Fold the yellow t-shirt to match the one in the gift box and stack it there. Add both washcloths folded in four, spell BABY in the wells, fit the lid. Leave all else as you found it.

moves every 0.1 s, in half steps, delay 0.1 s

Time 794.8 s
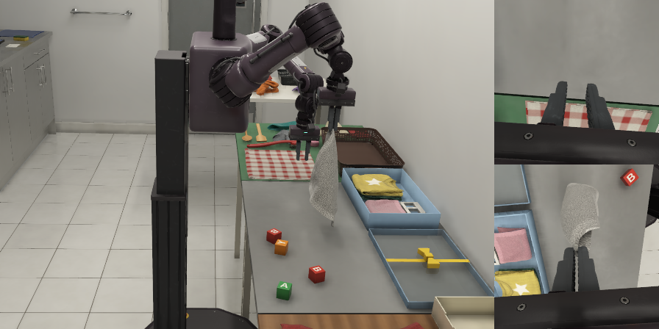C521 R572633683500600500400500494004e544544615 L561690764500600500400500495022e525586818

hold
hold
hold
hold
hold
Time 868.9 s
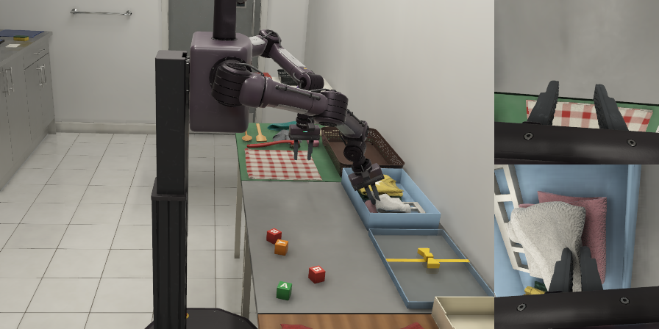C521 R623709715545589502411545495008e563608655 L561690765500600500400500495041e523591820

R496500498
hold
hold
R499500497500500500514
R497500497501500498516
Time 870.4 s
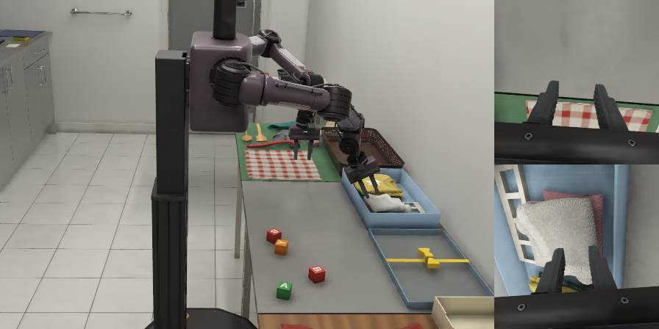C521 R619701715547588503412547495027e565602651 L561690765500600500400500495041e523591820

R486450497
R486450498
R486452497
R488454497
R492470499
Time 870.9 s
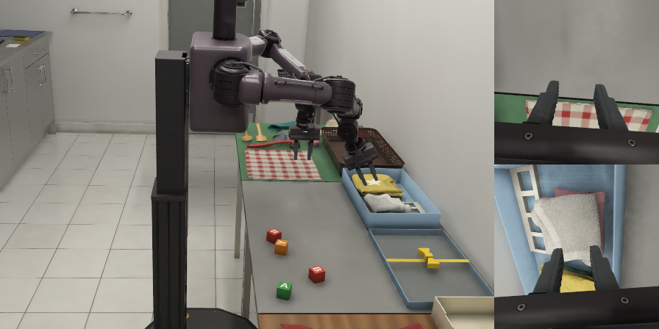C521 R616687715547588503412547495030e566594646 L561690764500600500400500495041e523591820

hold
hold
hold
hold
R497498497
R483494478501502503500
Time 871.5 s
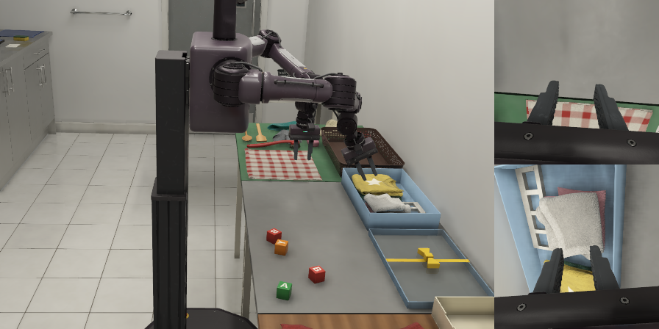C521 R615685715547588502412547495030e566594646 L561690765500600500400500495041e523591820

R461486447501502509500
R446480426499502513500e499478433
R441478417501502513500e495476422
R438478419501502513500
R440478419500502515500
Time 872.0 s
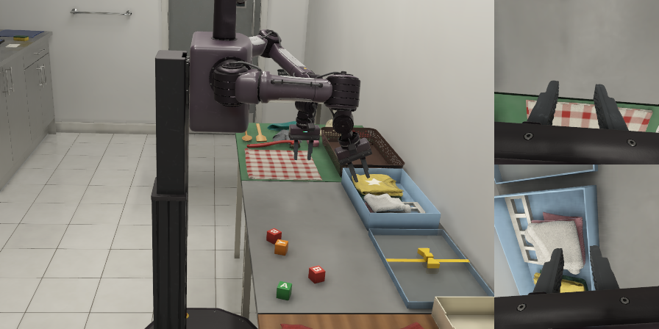C521 R602680697538593502407538497030e565589627 L561690764500600500400500495041e523591820

R440478419498502514500
R441478422498502514500
R441484422501504513500
R444490421502508512500e465490427
R448494422500510511500e465478438
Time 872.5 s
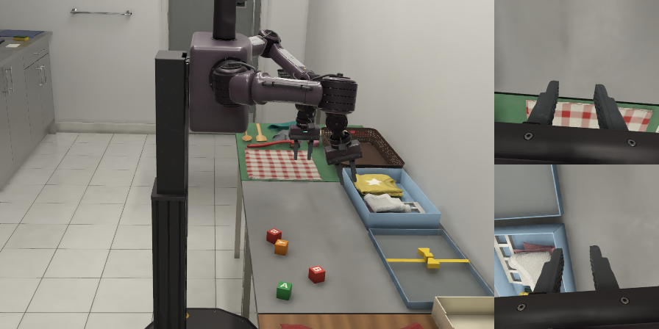C521 R588676678527596502404527500030e559587610 L561690765500600500400500495041e522591820

R449496423500510511500e461472443
R449496425501510509500
R447494424501510509500
R447494424500512511500
R449496425500512511500
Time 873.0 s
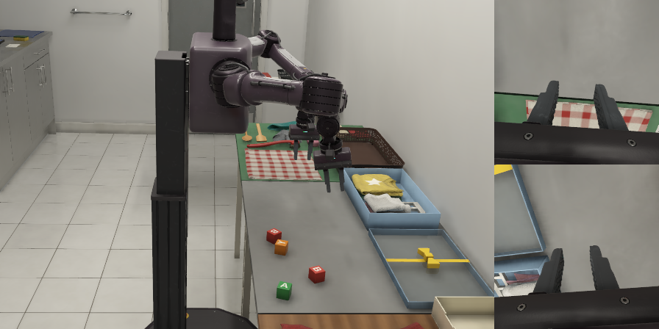C521 R573674655517598500402517511030e543583588 L561689764500600500400500495041e522591820

R449496425501510509500
R449494425501510509500e423506445
R448494427501510509500
R448496427501510509500
R450496428500510511500
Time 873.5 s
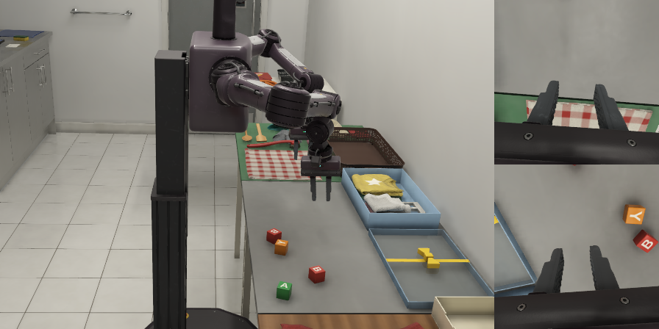C521 R559673635509600500403509521030e520586572 L561690764500600500400500495041e523590820

R450494426500510511500
R458496439500508506500
R471498460500506504500
R481498477
R486498481498502504500
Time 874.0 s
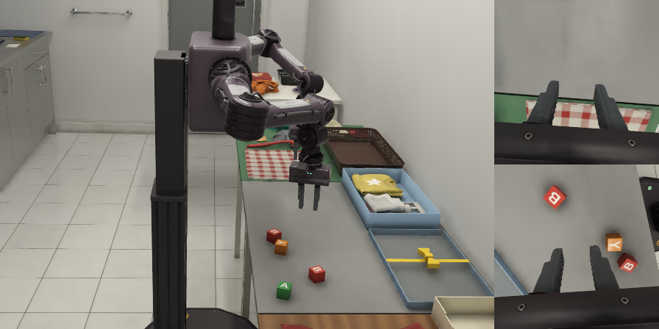C521 R549673621503600500404503527030e500591567 L561689764500600500400500495041e523590820

R484498481498504504500
R483498478e477502497
R483496478499502502500
R487496484499502502500
R492498493
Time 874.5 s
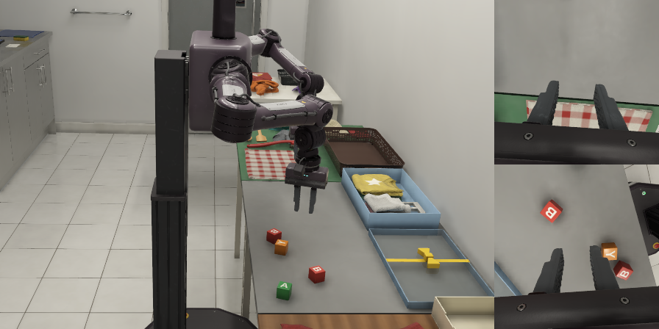C521 R546672616500600500404501529030e494592567 L561689764500600500400500495041e523590820

Re501492498
hold
Re504494502
hold
hold
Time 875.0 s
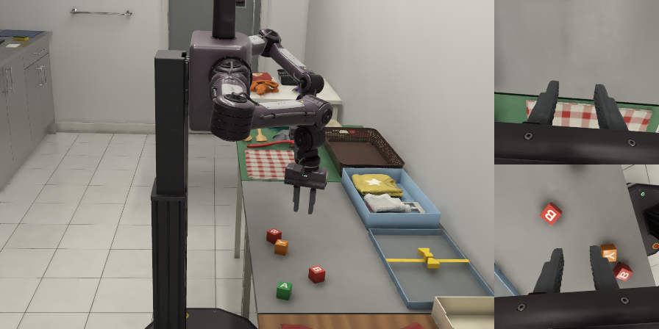C521 R546672615500600500404500529030e493591567 L561690764500600500400500495041e523590820

hold
hold
hold
R498500504
hold
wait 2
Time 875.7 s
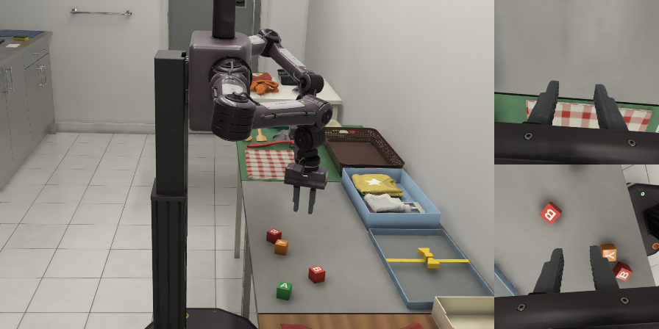C521 R546672616500600499404500529030e494591567 L561689764500600500400500495041e523590820

B500500498
B501499492
B502497482
B503496472
B504494462
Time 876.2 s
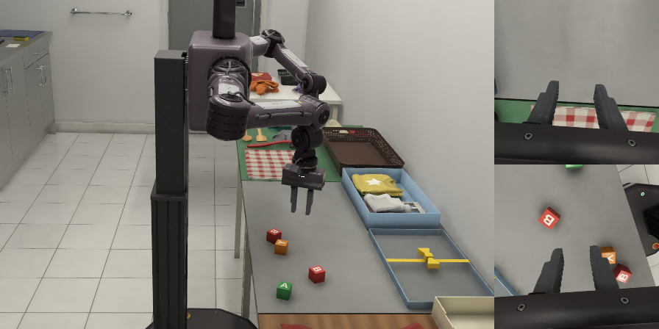C521 R543672613500600499406500533030e491591566 L564690761500600500400500499041e526590818

B506493453
B506492446
B507491439
B507490433
B508489427
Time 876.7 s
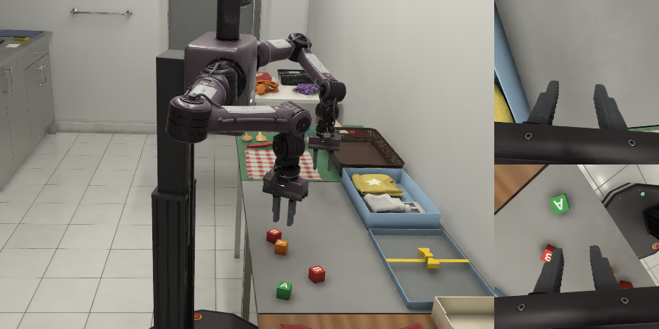C521 R526672593500600499415500553030e463591560 L579690733500600500402500521041e557590796

B508488424
B508488422
R498500499 B508488421
B509488421
B509489423
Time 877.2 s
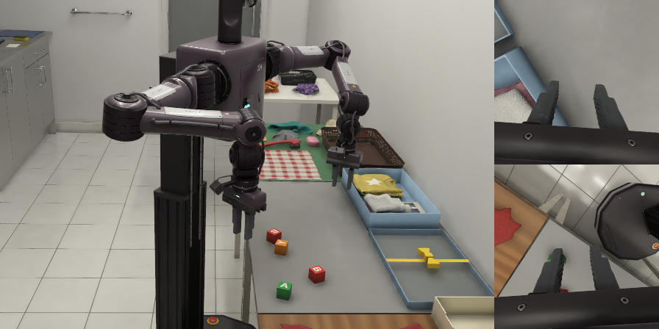C521 R500672576500600500433500574030e434591561 L589690697500600500412500547041e582590768

B508489426
B507489429
B507490434
B506491441
B506492449
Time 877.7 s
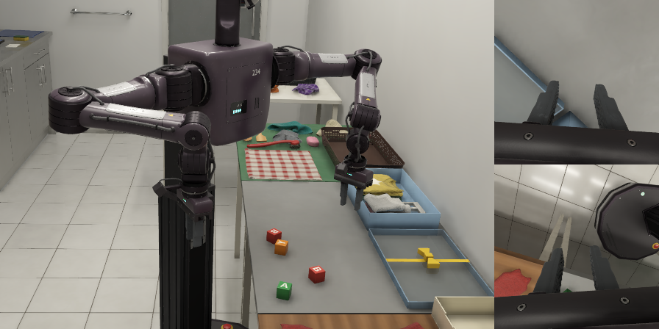C521 R470672567500600500455500589030e402591570 L588689659500600500427500569041e601590728

B505494457
B504496465
R500498504500500500500 B503497475
R500498504 B502498485
hold
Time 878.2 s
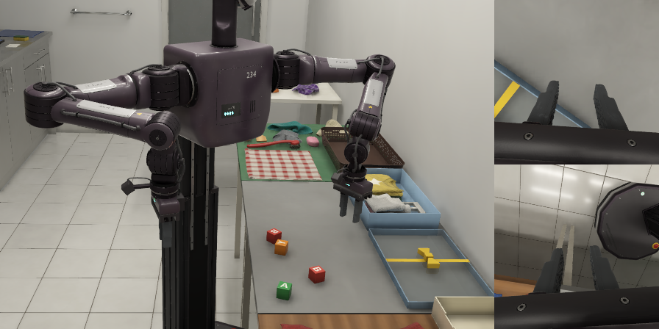C521 R455672566500600500468500595030e386591579 L584689641500600500437500578041e607590705

hold
L496500505500500500503 B500500500
L469506518500498500500
L438512531500496500505
L425516536
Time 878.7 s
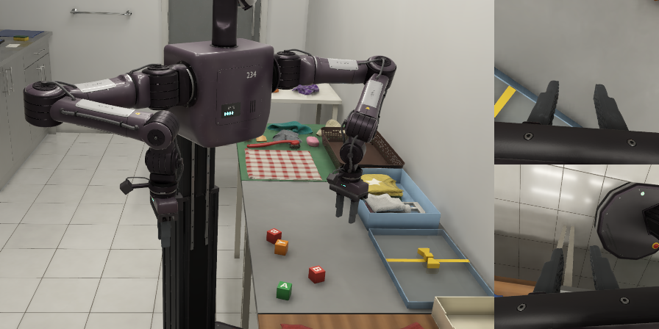C521 R455672566500600500468500595030e385591580 L577691643500600500437500577046e607591703

L425516536500498500500
L426516539499496502500
L426516539499496502504e500514478
L427514537500496500500
L427514535500496500503
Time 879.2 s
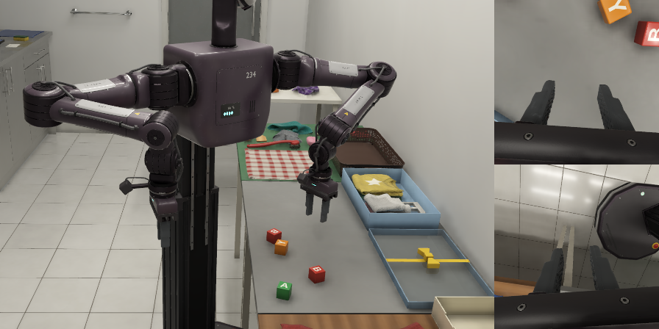C521 R455672566500600500468500595030e385591580 L559695652500600500434500576050e607595700

L425516536
L427518537500498500500
L434524529500498500500
L442532520499498502504
L445536514
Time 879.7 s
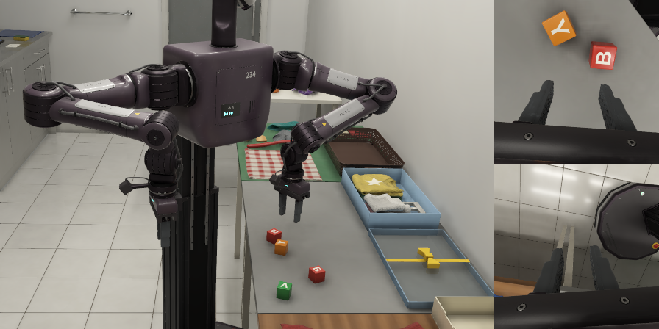C521 R454672566500600500468500595030e385591580 L540701661500600500433500574057e606605687

L449534514500500500500e476544443
L468520511
L490506504
hold
hold
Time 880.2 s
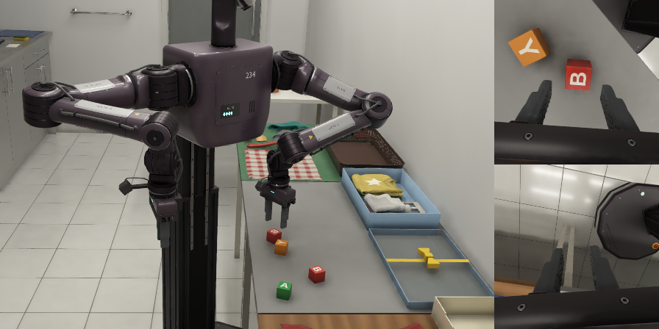C521 R454673565500600500468500595030e385591580 L531707663500600500432500574057e601614676

hold
hold
L501500503
hold
hold
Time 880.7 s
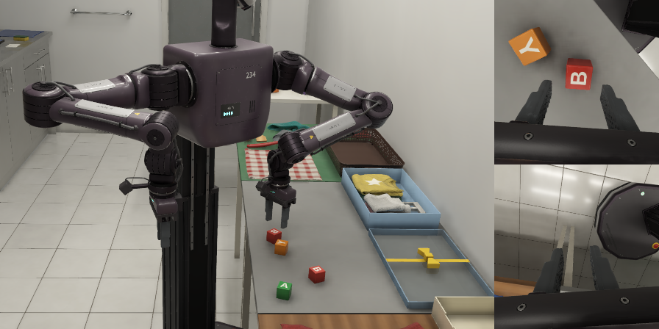C521 R454673565500600500468500595030e385591580 L531707663500600500432500574057e601614677

hold
L498520504500500500496
L495538502498500499495
L495538502
L498530504
L501526503
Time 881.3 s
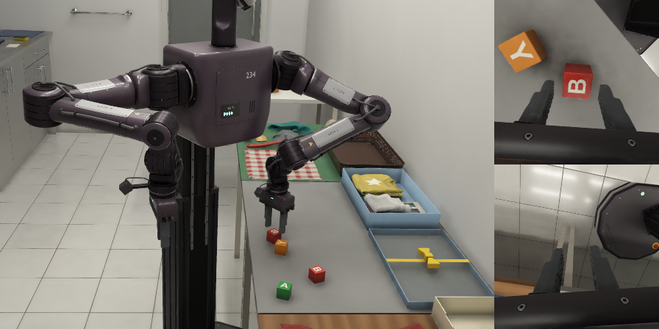C521 R454672566500600500468500595030e385591580 L531713663500600500432501574052e600617678

L501524503
L500514504
hold
hold
hold
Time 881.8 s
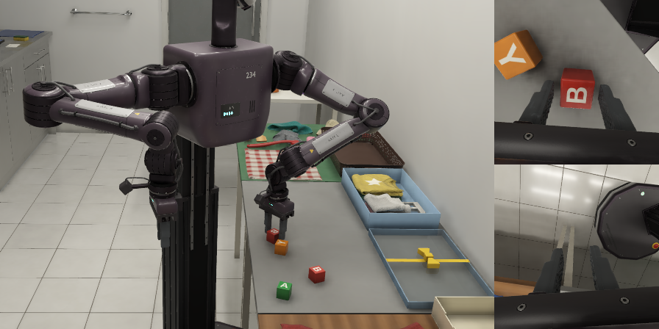C521 R455672566500600500468500595030e385591580 L531718663500600499432501574052e600619679

L500500500
L500500500500498500495
hold
hold
hold
L498500504500502500495
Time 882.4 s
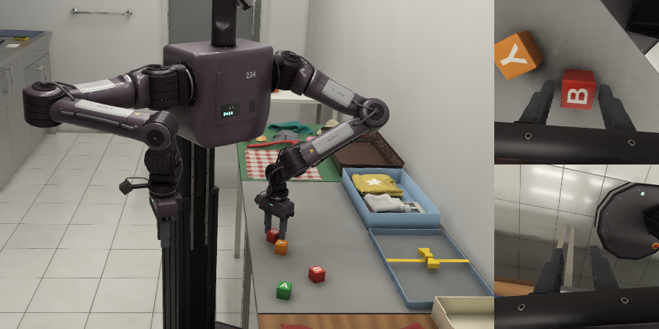C521 R455672566500600500468500595030e385591580 L531718663500600500432500573047e600619679

hold
L501500503500500500495
hold
L501498503500500500495
hold
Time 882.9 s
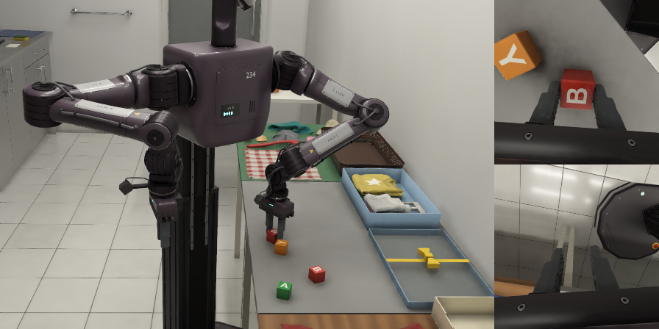C521 R455672566500600500468500595030e385591580 L531718663500600500432500573035e600619679

L499500502500500500495
hold
L499500502500500500495
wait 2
L505474504499500502504
L513454505499498502500
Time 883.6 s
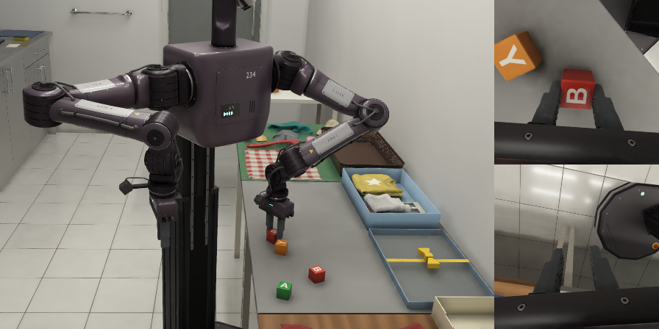C521 R454672566500600500468500595030e385591580 L531718663500600500432500573034e600619679

L541460515500490500500
L573474523500484500500e524452616
L586482529500482500500e518448646
L587484531498482499500e498450646
L587482529498484499500e483450631
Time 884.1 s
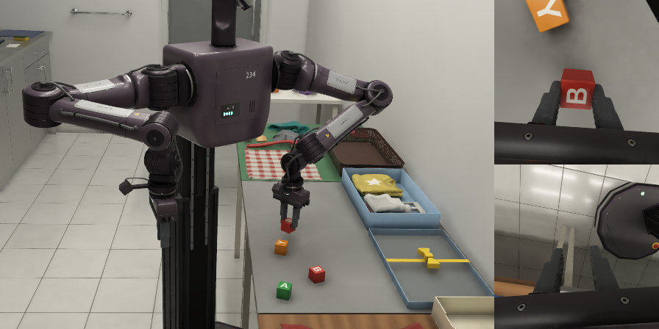C521 R455672565500600500468500595030e385591580 L544709667499600500425499566034e605608701

L586482529500484500500
L578482536500482500500
L570480546501482498500
L566480551501484498500
L563480552500484500500
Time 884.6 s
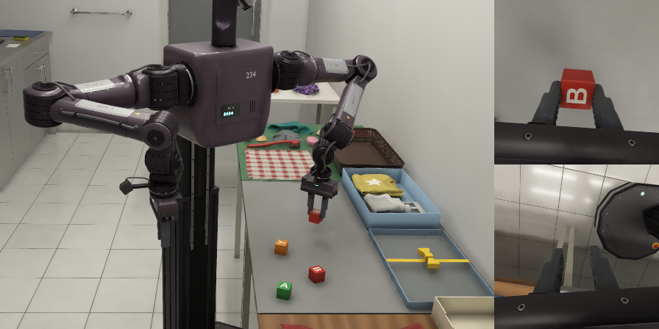C521 R455672566500600500468500595030e385591580 L567704676500600500415500553034e597595734

L566480551500482500500
L566480551500484500500
L566480551501484498500
L565480548501484498500
L564480550500484500500e459494533
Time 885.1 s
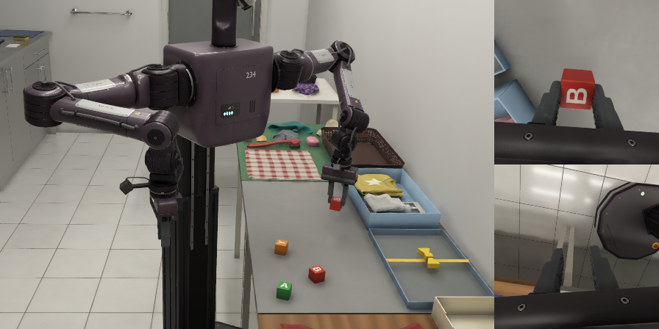C521 R455672566500600500468500595030e385591580 L585699690500600499408500540034e581588752

L566482549500484500500e466498525
L573490549500484500500e479500515
L579498550501484498500
L584500549501484498500
L584500549500484500500
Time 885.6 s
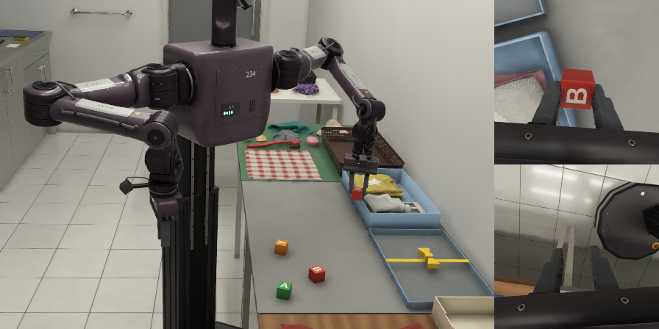C521 R455672566500600500468500595030e385591579 L605695703500600499403500525034e574587758

L582500549500486500500
L582500549501486498500e518510488
L584500549501484498500
L584498549500484500500
L582498549500484500500
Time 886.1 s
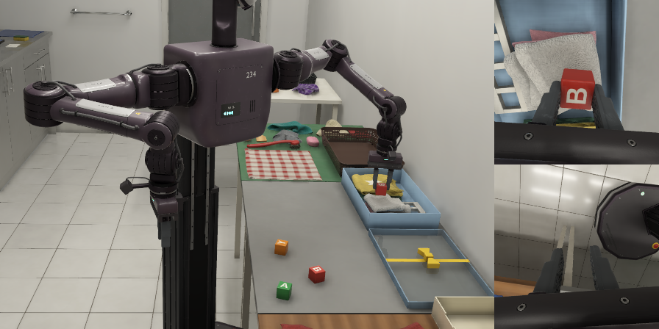C521 R455672566500600500468500595030e385591580 L630696718500600499400500509034e580588754

L582500549501486498500
L582500549501486498500
L579500545501486498500
L561510531501490498500
L541520517
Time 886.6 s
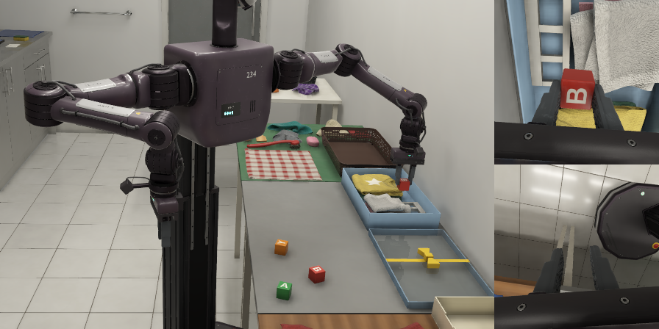C521 R455672566500600500468500595030e385591580 L651696729500600499400500497034e588590746

L533524509
L529524508
L516514504
L504502502
hold
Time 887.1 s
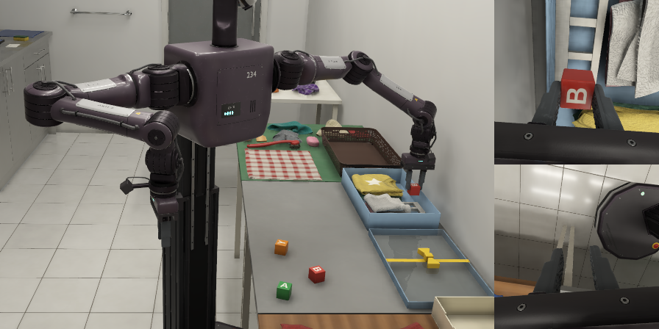C521 R455672566500600500468500595030e385591580 L660702732500600499400500495034e596594736

hold
hold
hold
L496498498
L494498498
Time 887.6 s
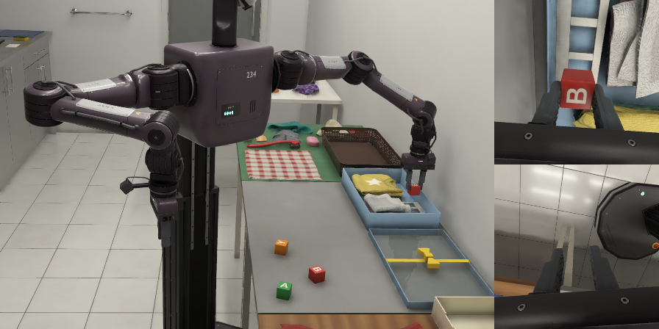C521 R455672566500600500468500595030e385591580 L660702732500600499400500495034e595594736

hold
hold
hold
L496512500
L495526502
L495532502
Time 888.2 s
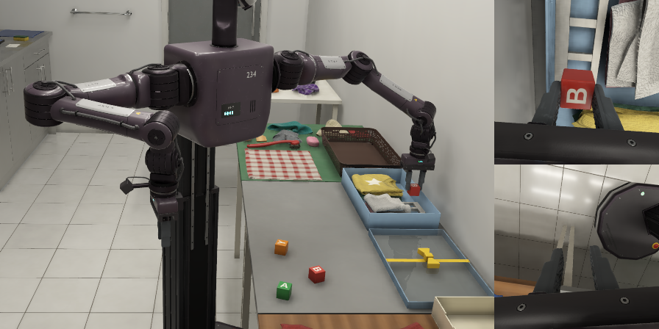C521 R455672566500600500468500595030e385591580 L660703732500600499400500495034e596594736

L495530502502500501500
L495530502
L495528502
L497516503
hold
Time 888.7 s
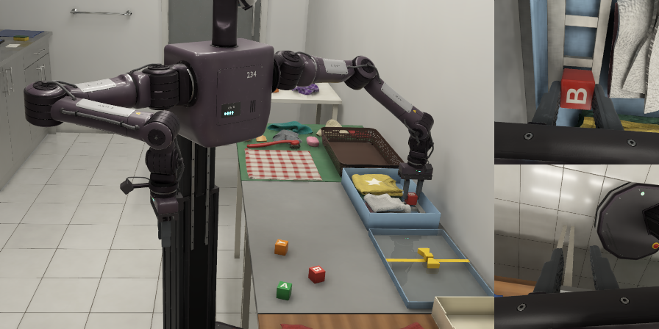C521 R455672566500600500468500595030e385591580 L659713732499600500400499495034e598598731

hold
hold
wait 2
L498502499
L498506499
L497508501
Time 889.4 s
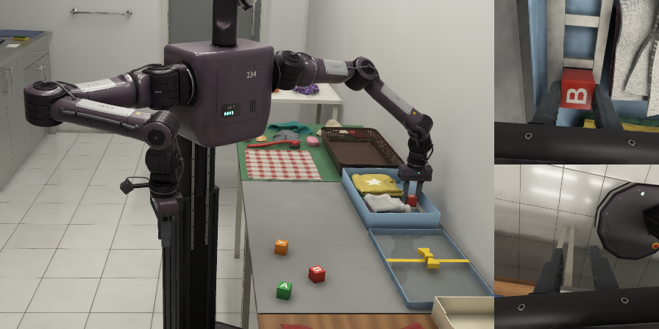C521 R455672566500600500468500595030e385591580 L659714732500600500400500495034e598598731

L497498501
hold
hold
hold
hold
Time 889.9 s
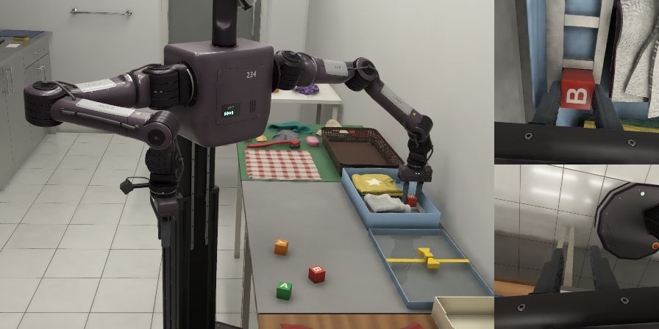C521 R455672566500600500468500595030e385591580 L659714732500600500400500495034e598598731

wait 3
L497498501501502498500
hold
L497498503
L497500501498500499500
L497504501
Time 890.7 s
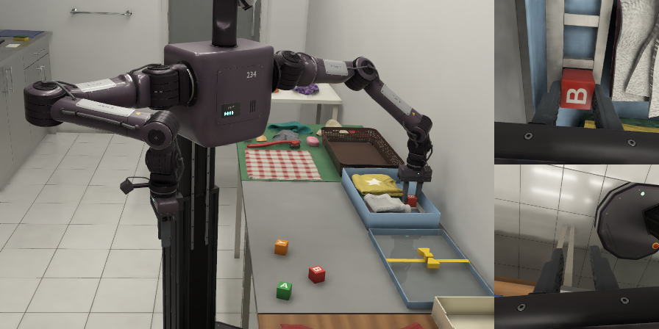C521 R455672566500600500468500595030e385591580 L659714732500600500400500496034e598598731

L497506501
L498506499
L498506499
L497506501
L497506501
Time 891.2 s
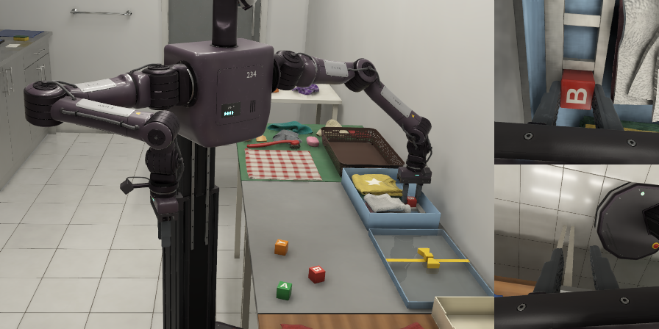C521 R455672566500600500468500595030e385591580 L659716732501600500400501496034e598599731

L498506499
L498504499
L497498501
hold
hold
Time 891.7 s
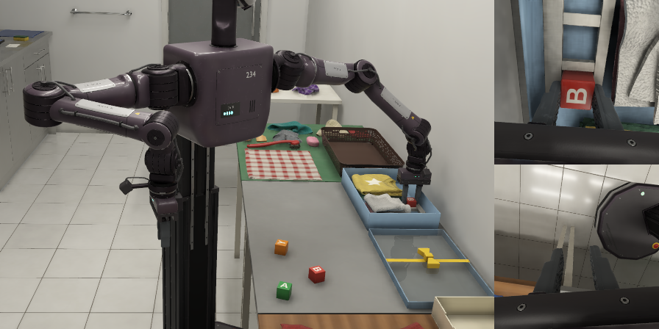C521 R455672566500600500468500595030e385591580 L659717732500600500400500496034e598600730

L498498499
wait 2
L498498499500500500510
L498498499500500500506
hold
L497494501500500500500
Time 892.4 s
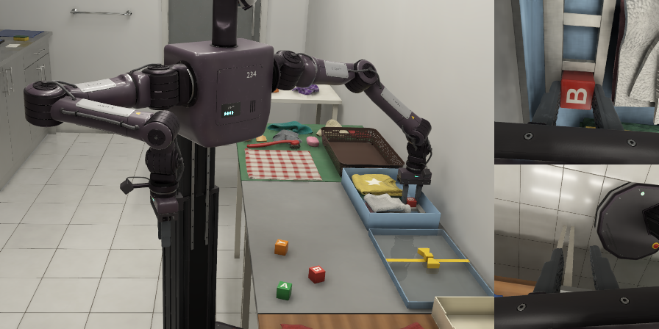C521 R455672566500600500468500595030e385591580 L659717733500600500400500496034e599600730

L497478501
L497460501
L496452500
L496452500
L497452501
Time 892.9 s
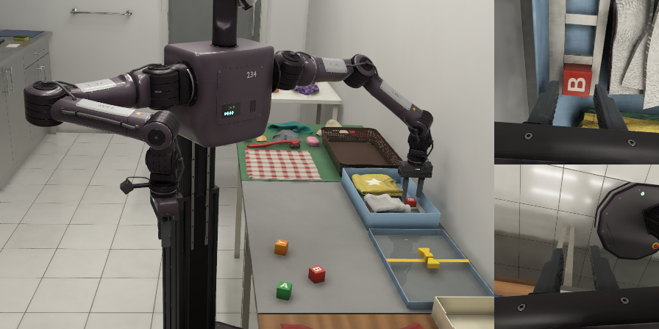C521 R455672566500600500468500595030e385591580 L659708732500600500400500496040e596595735

L497456501
L498472499
hold
hold
hold
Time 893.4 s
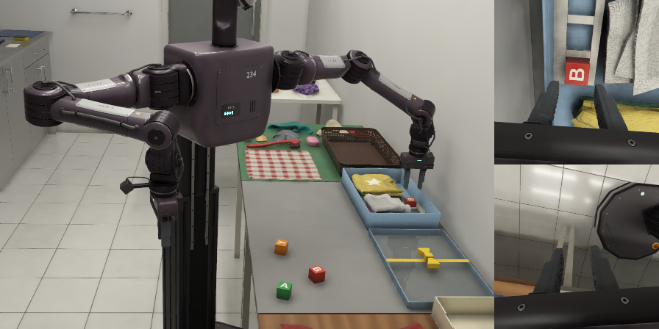C521 R455672566500600500468500595030e385591580 L659702732500600500400500496040e595593737

L474488479500506500503
L453476457500512500504
L446470448500514500500
L445472445500516500505
L441484437500522500500
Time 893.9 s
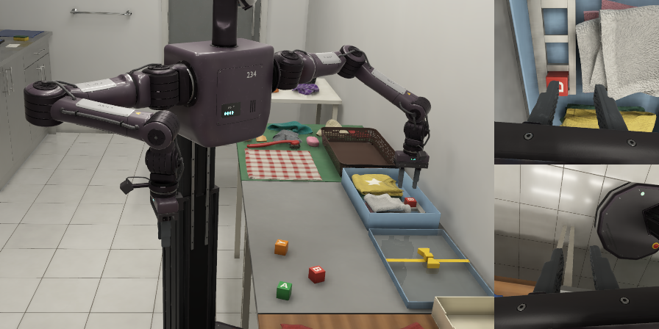C521 R455672566500600500468500595030e385591580 L650697723500600500400500504045e590590744

L436494429500526500500
L433498425499528502500
L433498425499530502500
L433500427500530500500
L433500427500528500503
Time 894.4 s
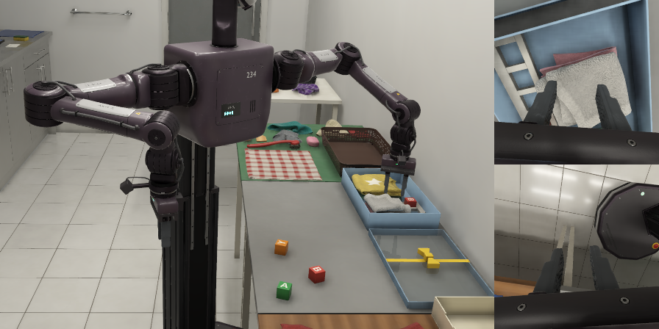C521 R455672566500600500468500595030e385591580 L631696702500600500405500533045e587588747

L433498425500528500500
L433498425500528500504
L433500425499528502500
L433500425499530502500
L433498425500530500500
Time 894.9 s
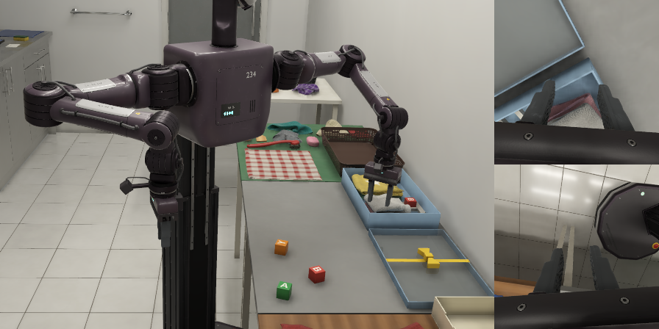C521 R455672566500600500468500595030e385591580 L615696683500600500416500555049e590590743

L435498426500528500500
L439500427500528500500
L442504431500528500503e537514442
L442506431499528502500
L444504430498528499500
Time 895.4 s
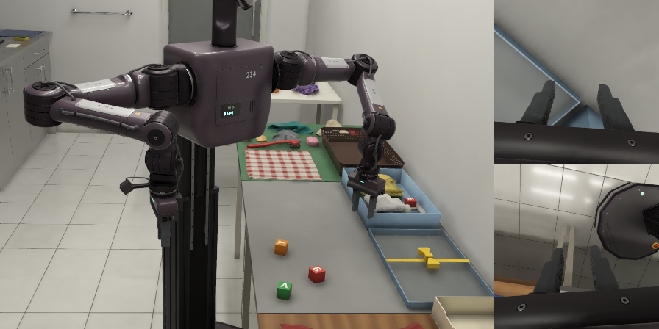C521 R455672566500600500468500595030e385591580 L599697663500600501434500575049e599595730

L441506433500528500500
L442504431500528500500
L442504431499528502500
L444504432500528500500e516514409
L444504432498528499500
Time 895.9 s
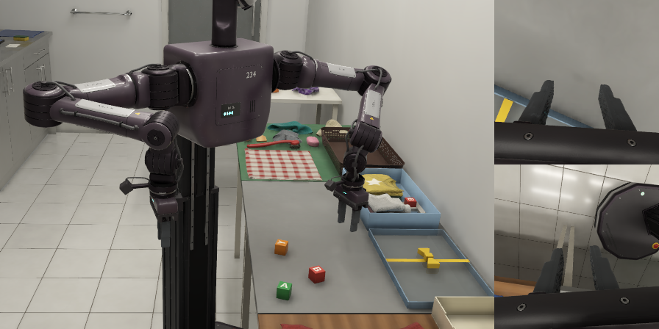C521 R455672566500600500468500595030e385591580 L583698643500600501457499590052e606600709

L444504432498528499500
L442504431500528500500
L442504431500530500500
L444504432499530502500
L444504432500528500503
